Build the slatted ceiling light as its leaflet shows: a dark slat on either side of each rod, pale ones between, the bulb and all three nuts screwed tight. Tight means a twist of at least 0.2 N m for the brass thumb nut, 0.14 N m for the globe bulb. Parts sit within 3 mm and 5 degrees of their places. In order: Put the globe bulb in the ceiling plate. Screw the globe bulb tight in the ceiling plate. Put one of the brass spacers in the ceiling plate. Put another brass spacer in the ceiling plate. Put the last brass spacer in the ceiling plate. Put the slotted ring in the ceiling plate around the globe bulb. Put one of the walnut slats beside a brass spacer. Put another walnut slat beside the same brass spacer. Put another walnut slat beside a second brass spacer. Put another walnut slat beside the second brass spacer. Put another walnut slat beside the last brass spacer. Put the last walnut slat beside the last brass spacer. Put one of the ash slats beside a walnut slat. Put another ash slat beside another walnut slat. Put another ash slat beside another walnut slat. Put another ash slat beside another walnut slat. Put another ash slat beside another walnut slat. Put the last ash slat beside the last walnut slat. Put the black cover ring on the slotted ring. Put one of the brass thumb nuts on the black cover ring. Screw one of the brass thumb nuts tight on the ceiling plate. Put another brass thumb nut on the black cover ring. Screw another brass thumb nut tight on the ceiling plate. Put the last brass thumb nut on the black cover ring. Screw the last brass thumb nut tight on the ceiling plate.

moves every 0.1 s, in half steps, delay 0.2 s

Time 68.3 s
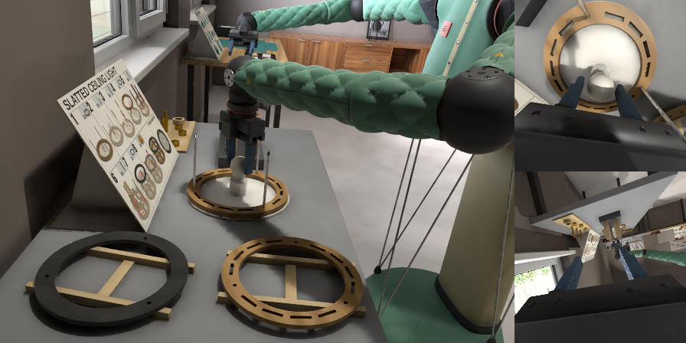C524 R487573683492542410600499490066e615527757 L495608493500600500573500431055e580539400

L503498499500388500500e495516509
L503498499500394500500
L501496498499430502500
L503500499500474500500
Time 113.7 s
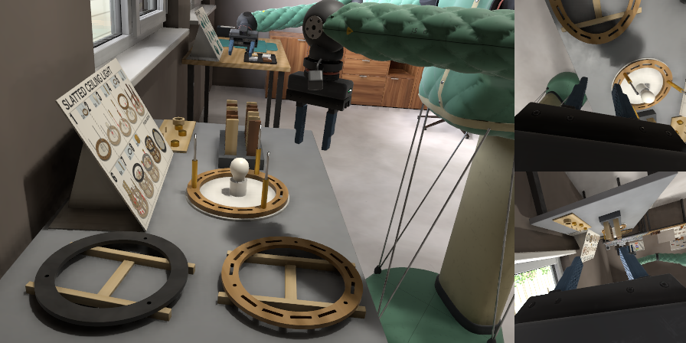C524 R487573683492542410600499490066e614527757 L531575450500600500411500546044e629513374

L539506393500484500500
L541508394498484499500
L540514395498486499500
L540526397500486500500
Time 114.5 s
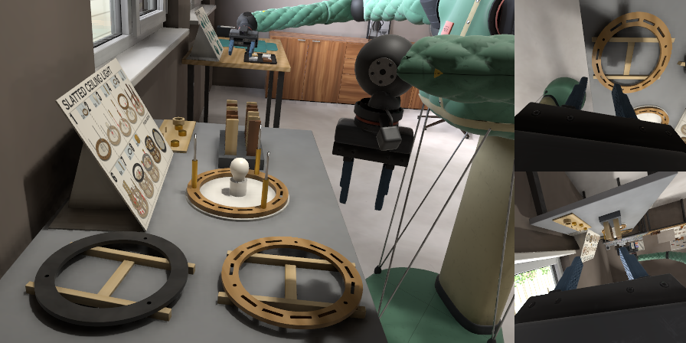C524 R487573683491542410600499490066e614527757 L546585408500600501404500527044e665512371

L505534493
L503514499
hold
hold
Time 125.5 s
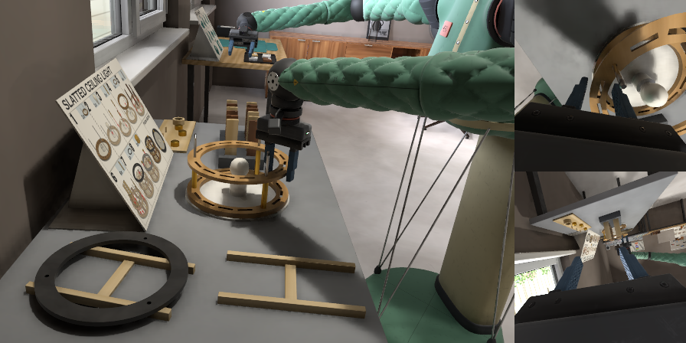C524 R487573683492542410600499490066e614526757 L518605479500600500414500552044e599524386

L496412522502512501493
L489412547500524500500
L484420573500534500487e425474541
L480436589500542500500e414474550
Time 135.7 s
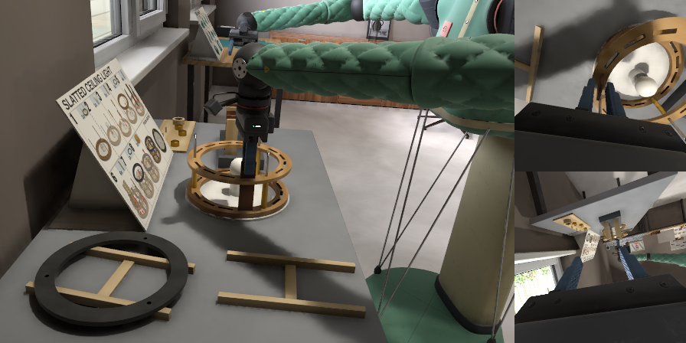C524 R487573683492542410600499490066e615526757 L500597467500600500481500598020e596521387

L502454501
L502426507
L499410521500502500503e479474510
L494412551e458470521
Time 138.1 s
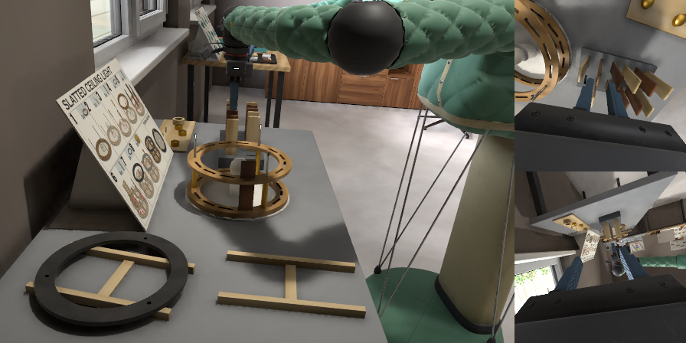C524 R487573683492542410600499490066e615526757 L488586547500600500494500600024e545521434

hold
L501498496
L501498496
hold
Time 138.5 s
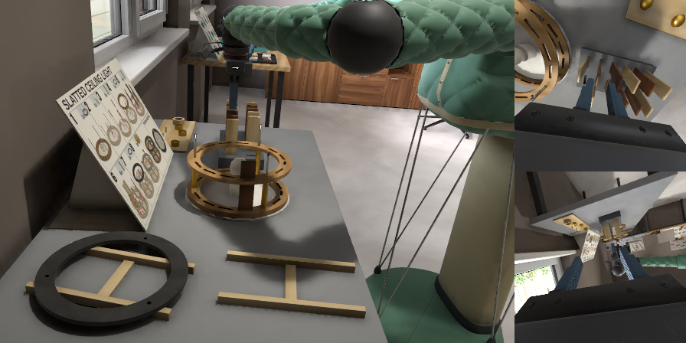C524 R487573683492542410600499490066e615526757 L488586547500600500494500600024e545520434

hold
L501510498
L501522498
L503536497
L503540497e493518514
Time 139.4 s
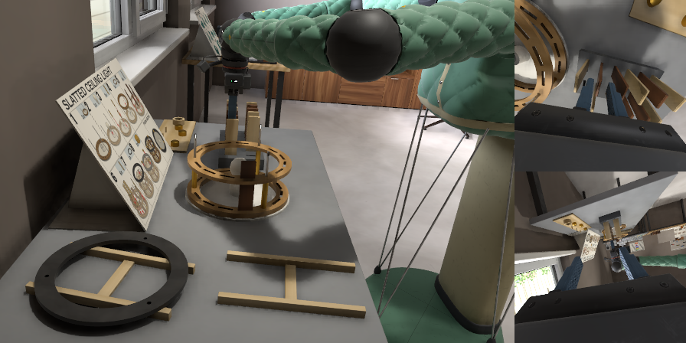C524 R487573683492542410600499490066e615526757 L488595547500600500494500600024e545524435

hold
L503498499500500500476
hold
hold
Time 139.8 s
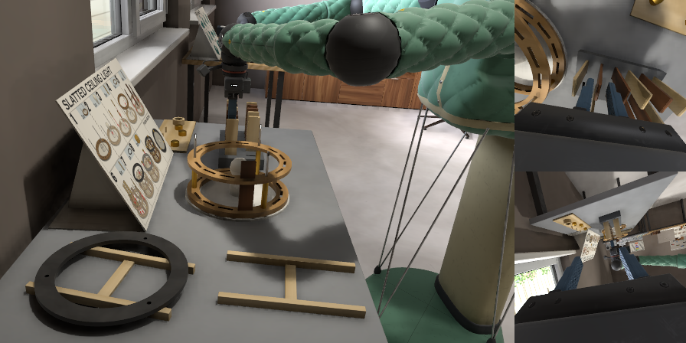C524 R487573683492542410600499490066e615526757 L488597547500600500494500600024e545525435

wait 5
L503496499
hold
hold
L503476499
L503452499
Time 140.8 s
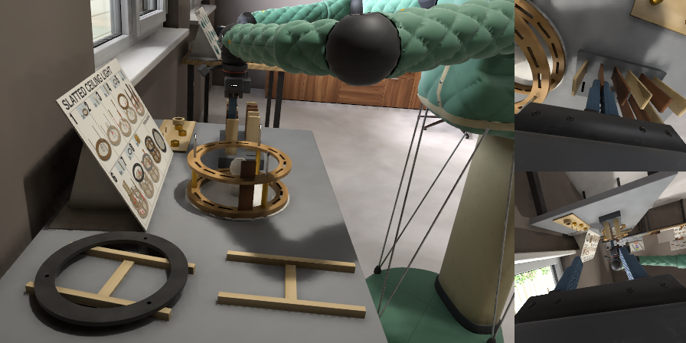C524 R487573683492542410600499490066e615526757 L488597547500600500494500600004e545525435

L503424499
L503406499
L503392499e494452506
Re483514494 L501386496e495444507
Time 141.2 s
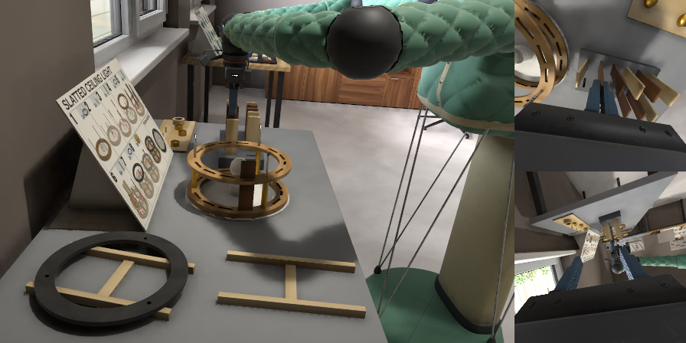C524 R487573683492542410600499490066e615526757 L488589547500600500494500600004e545522434

L505394491500498500500e496450505
Re487514495 L511408481500494500500e504462495
L520426456500484500500
L532450431500472500500
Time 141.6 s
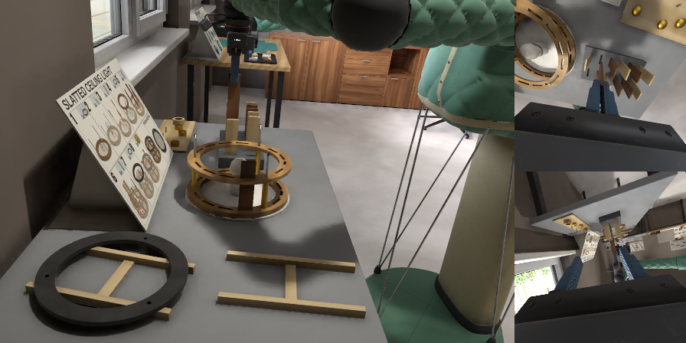C524 R487574683492542410600499490066e615526757 L488567546500600500493500600004e545510433

L540470414500466500500
L543486407500464500500e551500438
Re485516495 L542492407501462498500e556498435
L543494405501460498500e563496433
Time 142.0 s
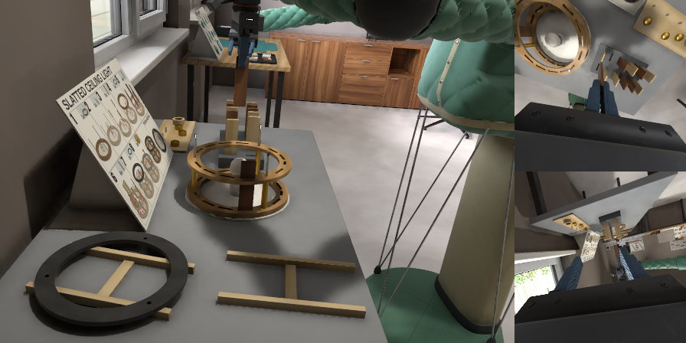C524 R487573683492542410600499490066e615526757 L494556534499600500476500597004e553505422

L544494408498462499500e564506436
L542492407498464499500e564502442
L542496407500462500500
L542494407500462500500
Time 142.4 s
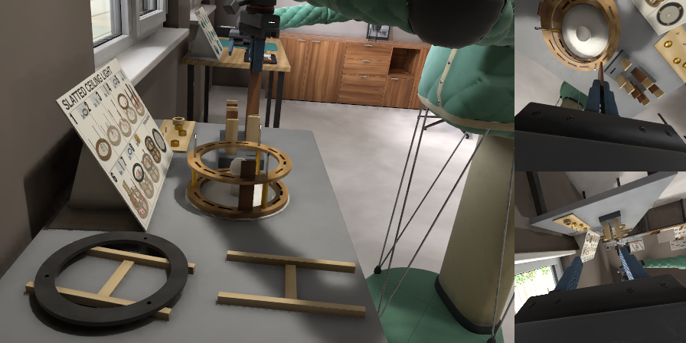C524 R487573683491542410600499490066e615526757 L502554515499600500450499587004e568505406

L545496406501462498500
L542500407501464498500
L540514413498466499500e571506458
L536532426498470499500
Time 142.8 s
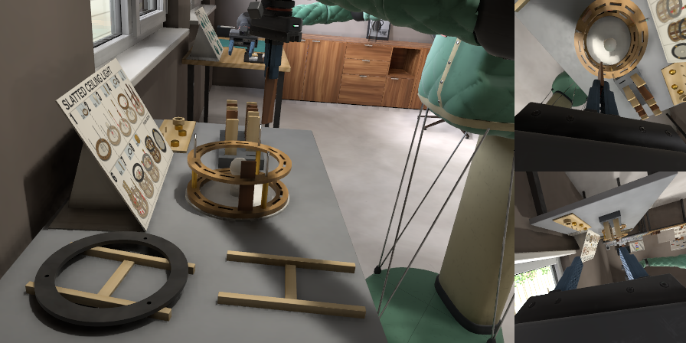C524 R487573683491542410600499490066e615526757 L511554496500600500428499570004e585506393

L524554451500480500500
L512570472500490500500
L504566489
L501550496
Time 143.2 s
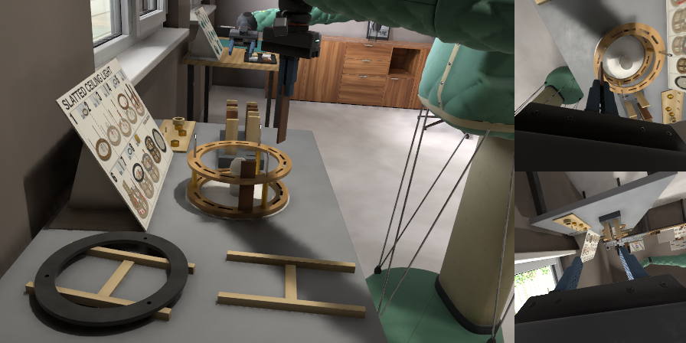C524 R487573683491542410600499490066e615527757 L518561481500600500415500553004e600508384

L503526499
hold
hold
hold
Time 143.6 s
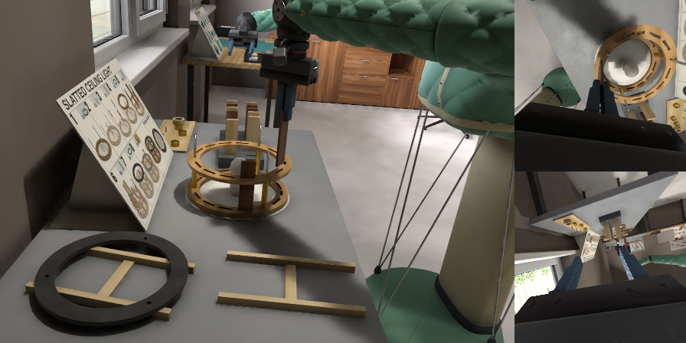C524 R487574683492542410600499490066e614527757 L518572480500600500415500552004e601513384

L501508496
L501518496
L501520496
L501516498
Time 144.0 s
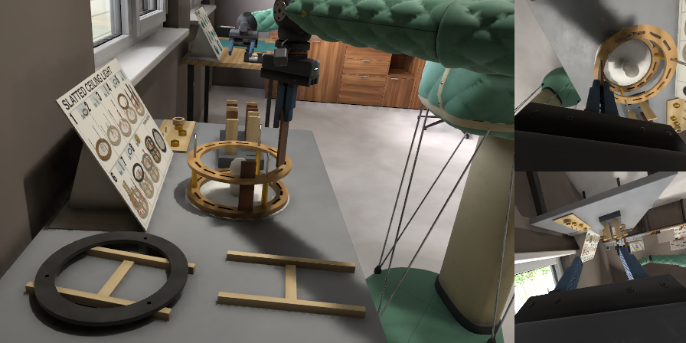C524 R487573683492542410600499490066e614527757 L518572479500600500415500552004e601513384

hold
L503502499
Le490494505
hold
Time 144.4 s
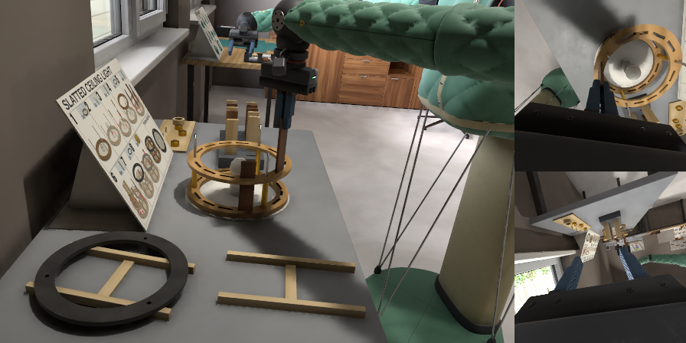C524 R487573683492542410600499490066e615527757 L518576479500600500415500552004e601514384

hold
L503518499
L503540499
L503564497
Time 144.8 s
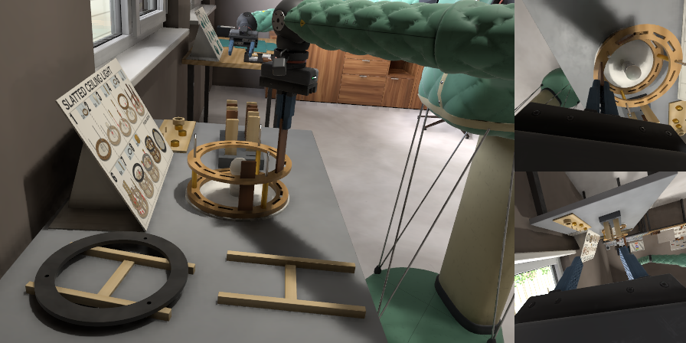C524 R487573683492542410600499490066e614526757 L518576479500600500415500552004e601513384

L501572496
L503564499
L503548499
L503530499
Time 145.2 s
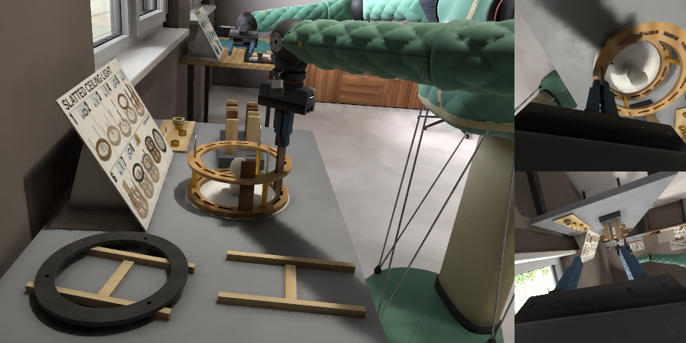C524 R487573683492542410600499490066e614526757 L518588479500600500415500552004e600518384

L503524499
L503514499
Le490498505
hold
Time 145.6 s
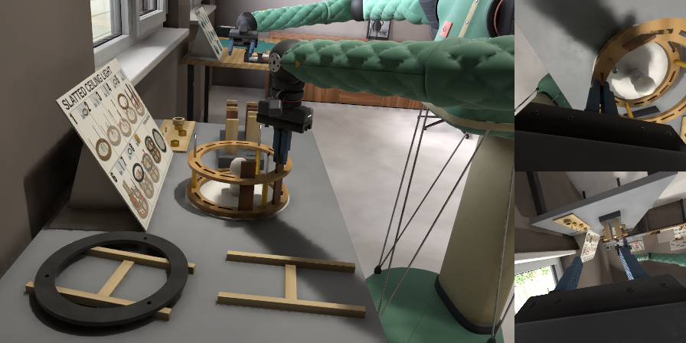C524 R487573683492542410600499490066e615526757 L518596479500600500415500552004e600521385

hold
L503500499500498500516
hold
hold
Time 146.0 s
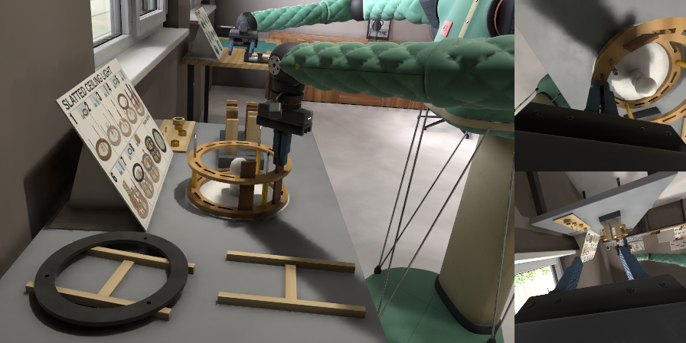C524 R487573683492542410600499490066e614526757 L518597479500600500415500552004e600521385

hold
L503494499
L503478499
L503458499
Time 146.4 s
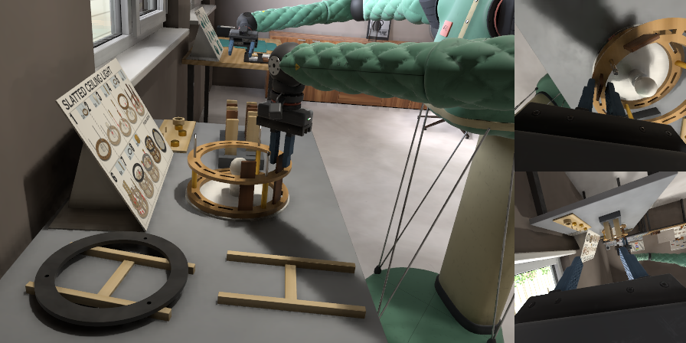C524 R487573683492542410600499490066e614526757 L518597479500600500414500552020e599521385

L501434504500502500500
L495416513500506500500
L487416536500514500500e456472522
L476430559500522500503e431474537
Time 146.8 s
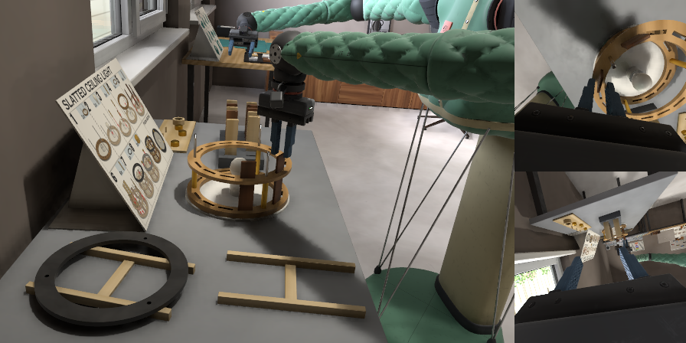C524 R487573683492542410600499490066e614526757 L518590480500600500415500552020e600518385

L468448582500530500500e411484551
L464468593500534500505e403494561
Re491504497 L463482597500536500500e403498567
L462488597502536501500e406500570
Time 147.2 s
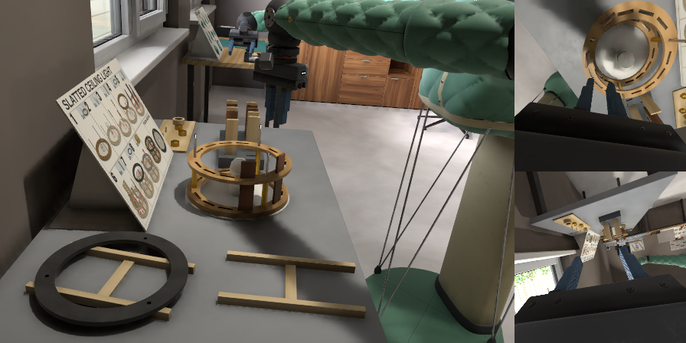C524 R487573683492542410600499490066e614526757 L513575491500600500423500564023e589513390

L464494598502536501500e409506573
Re487514495 L464492600502536501500e410502582
L464492600500536500500e412498583
L464492598500536500500
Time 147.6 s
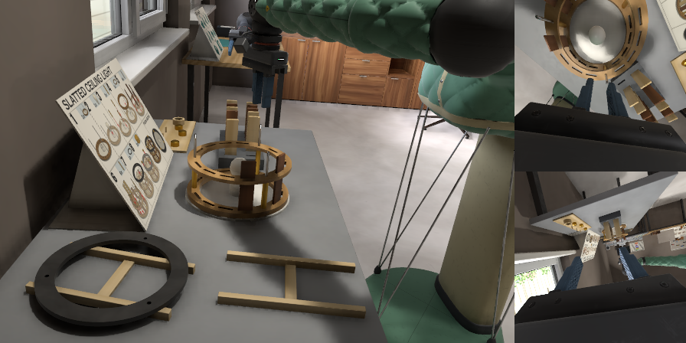C524 R487573683492542410600499490066e614525757 L505573512500600500442500582025e570513404

L462492599502536501500
L462496597502536501500
L463508595501536503500e432508592
L465522590499534502500e439514591
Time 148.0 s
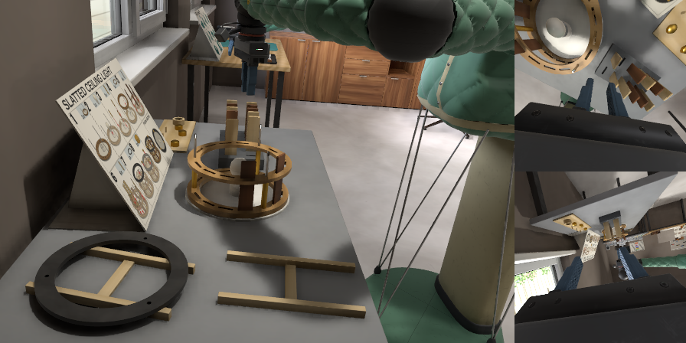C524 R487574683492542410600499490066e615527757 L497572533501600500466500594025e554512420

Re485510495 L473542573500526500500e452526580
L482558555502520501500e465534562
L490560528
L495540509501504503500
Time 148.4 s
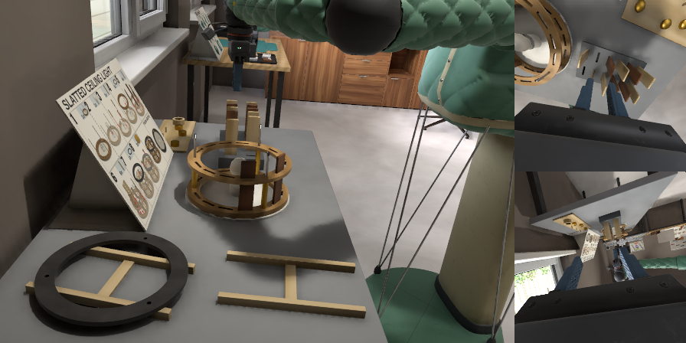C524 R487573683492542410600499490066e615525757 L489576552501600500489501599025e542514437

L503522499
hold
hold
hold
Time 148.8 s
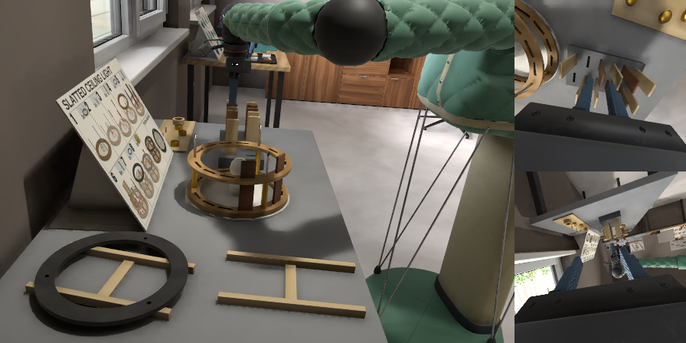C524 R487573683492542410600499490066e615526757 L487586556500600500494500600025e540519441

L503510499
L503524499
L503538499
L501540498
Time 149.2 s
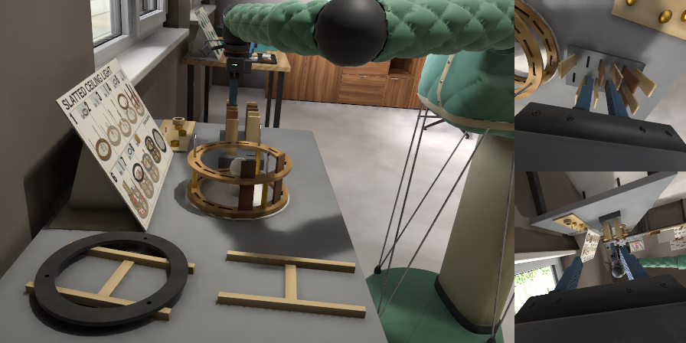C524 R487573683492542410600499490066e615526757 L487587556500600500494500600025e540520441

L503536499
L503526499
L503512499
hold
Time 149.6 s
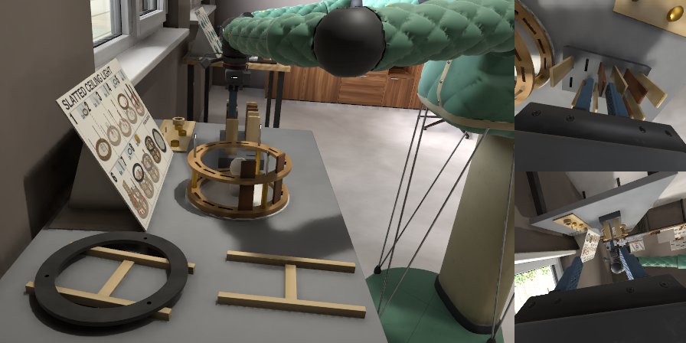C524 R487573683492542410600499490066e615526757 L487595556500600500494500600025e541524442

hold
L503496499500500500475
hold
hold
hold
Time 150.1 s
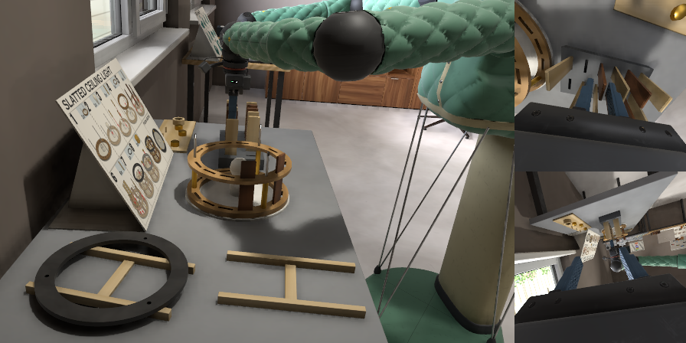C524 R487573683492542410600499490066e615526757 L488597556500600500494500600025e541525442

hold
hold
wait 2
L501478496
L501454496
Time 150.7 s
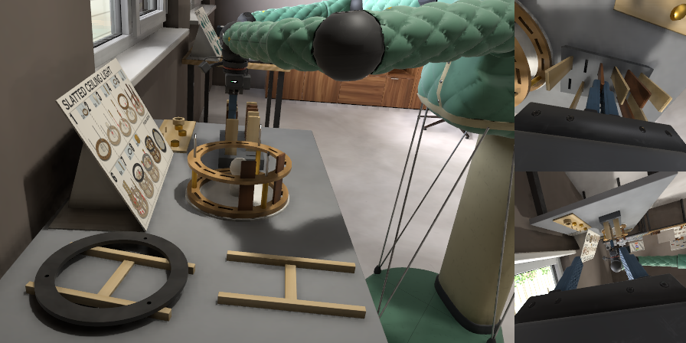C524 R487573683492542410600499490066e615526757 L488597556500600500494500600004e541525442

L503424499e494466504
L503406499e494456506
L501394496500498500500e493450508
L500388489500492500500e495446502
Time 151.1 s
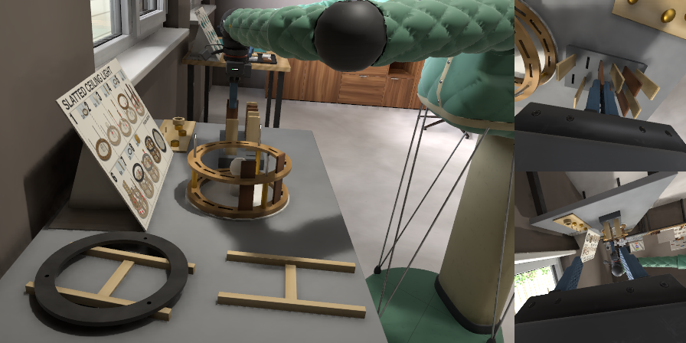C524 R487573683492542410600499490066e615526757 L487587556500600500494500600004e541521441

L496394469500478500500
L491404448501462498500
L490422424501446498500
L486444410500434500500
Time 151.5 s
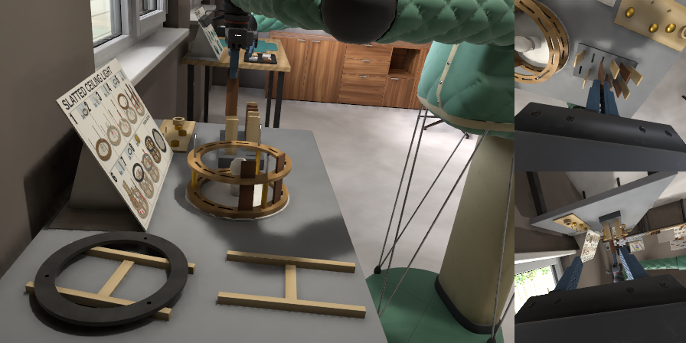C524 R487573683492542410600499490066e615526757 L487565552499600500483500599004e542510439

L484460403500428500500e532484454
L484472405500428500500e530486460
L484480405498428499500e532488459
L486488405498428499500
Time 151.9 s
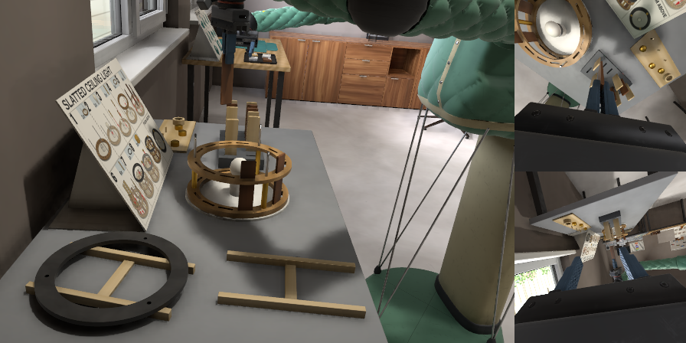C524 R487573683492542410600499490066e615526757 L483554534500600501439500580004e549504427

L484488405500428500500
L482486402499428502500
L483488400499426502500e531496467
L484488403498426499500
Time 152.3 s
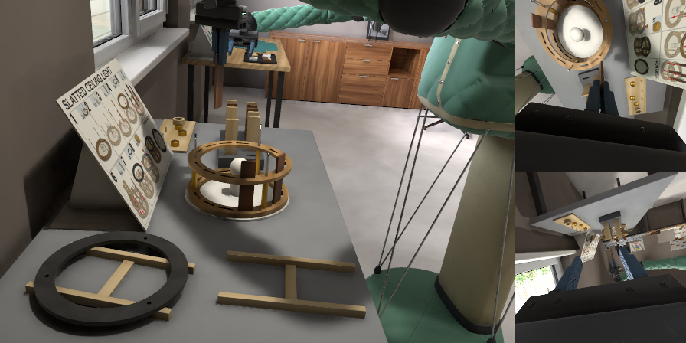C524 R487573683492542410600499490066e615526757 L479552514500600500408500538004e558503417

L486494405500428500500
L484506403500428500500
L485528412500436500500e520514480
L487548425500446500500
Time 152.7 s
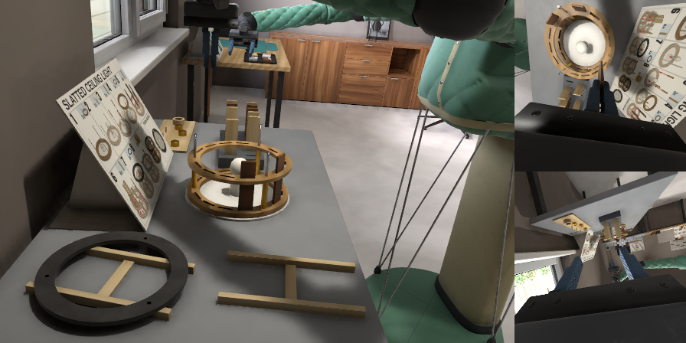C524 R487573683492542410600499490066e615526757 L475551494500600500401500485004e566502408

L493570450499464502500
L499582474499480502500
L501568492
L501548496e488520509
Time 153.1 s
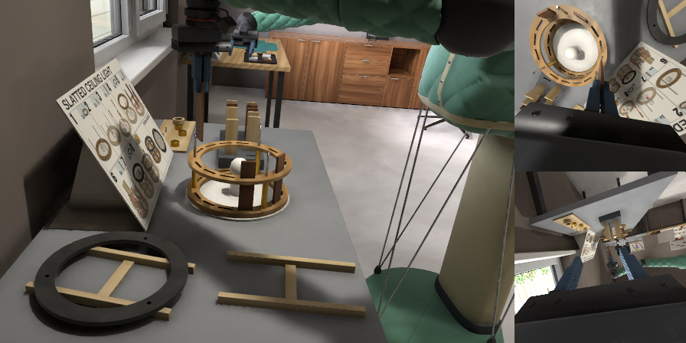C524 R487573683492542410600499490066e615526757 L473563481500600500412500453004e572506402

L503524499500500500500
hold
hold
hold
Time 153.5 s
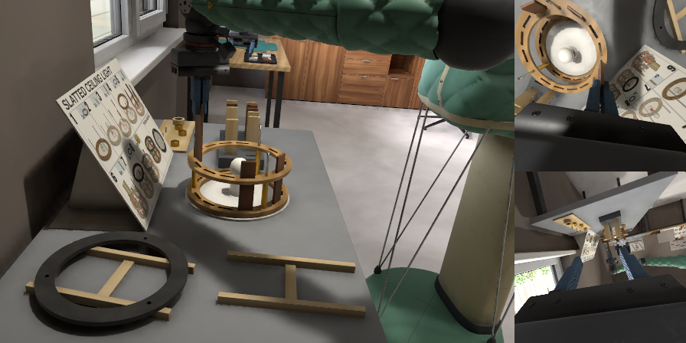C524 R487573683492542410600499490066e615526757 L473572481500600500412500452004e573510402

L503506499
L503514499
L503516499
L503510499
L503508499
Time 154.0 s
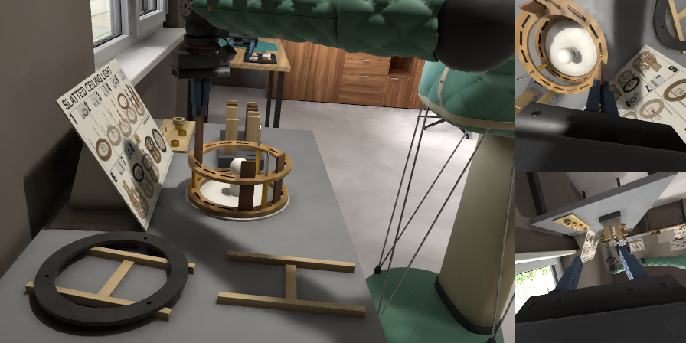C524 R487573683492542410600499490066e615526757 L473573481500600500412500452004e572511402

L503506499
L503504499
hold
hold
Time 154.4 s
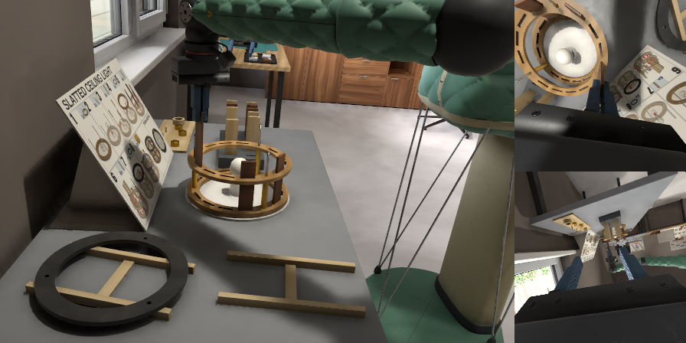C524 R487573683492542410600499490066e615526757 L473576481500600500412500452004e572512402

hold
L503518497
L503540497
L501562498e487528512
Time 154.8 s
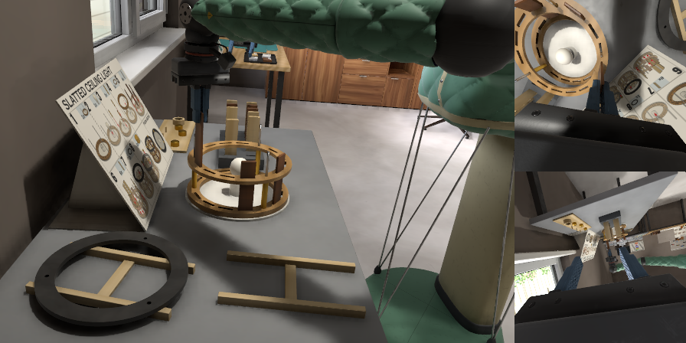C524 R487573683492542410600499490066e615526757 L473577481500600500412500452004e572513402

L501572498e487530512
L503564499e487526512
L504548499
L503530499
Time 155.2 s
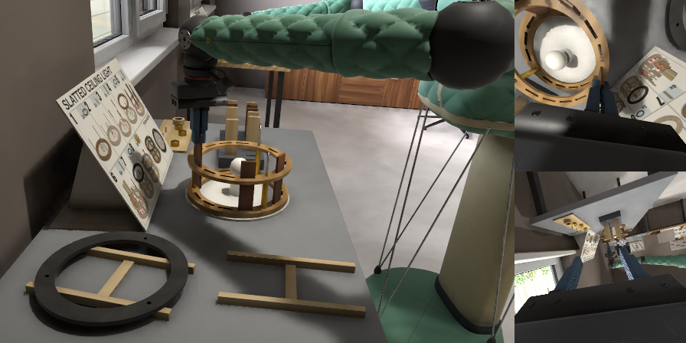C524 R487574683492542410600499490066e615526757 L473590481500600500412500452004e572517403

L503526497
L503512499
L503504499
hold
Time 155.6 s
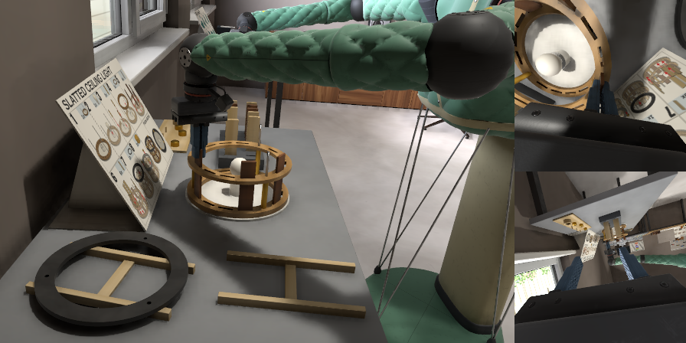C524 R487573683492542410600499490066e615526757 L473597481500600500412500452004e572520403

hold
L503498499500500500516
hold
hold
hold
